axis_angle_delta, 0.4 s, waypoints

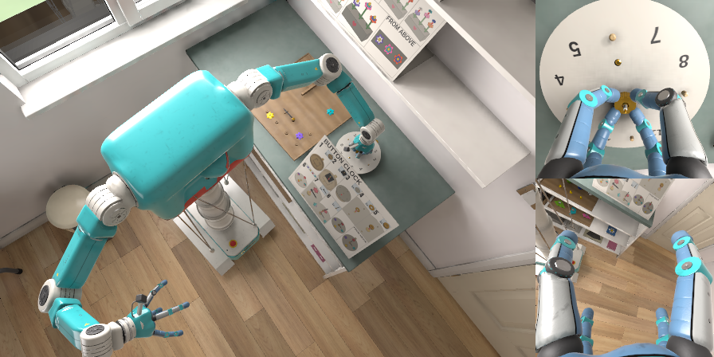R 356 -339 1234, 18 73 -66, 91 -38 -18, 126, tips 0 -73 123, 72 0 123, 0 72 123, -72 0 123. L 350 591 862, 0 1 -100, -89 -45 0, 21, tips 0 18 123, 17 0 123, 0 -17 123, -17 0 123. Base. Camera 521 -137 2346, -22 22 -95, 68 73 1

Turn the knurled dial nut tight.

right position: 0.0 0.0 0.0; rotation: 0.05 1.00 0.06 0.1; thumb: 0.0 0.0 0.0; middle: 0.0 0.0 0.0; ring: 0.0 0.0 0.0
left position: 0.0 0.1 0.1; rotation: -0.05 0.50 -0.86 0.1; gripper: 2.8; thumb: 0.0 0.3 0.0; index: 0.4 0.0 0.0; middle: 0.0 -0.4 0.0; ring: -0.4 0.0 0.0
base: 0.0 0.0 0.0
